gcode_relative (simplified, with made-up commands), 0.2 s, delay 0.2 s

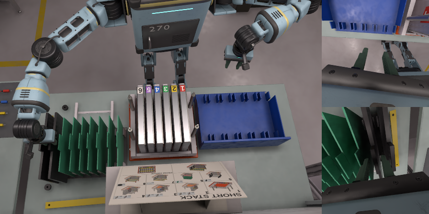R 506 -600 1019, 0 1 -100, -10 -99 -1, 30. L 300 252 1100, 0 0 -100, -27 -96 -1, 39. Base. Camera 845 -177 2119, -36 7 -93, 16 99 1

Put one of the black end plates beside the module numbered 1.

G4 P0
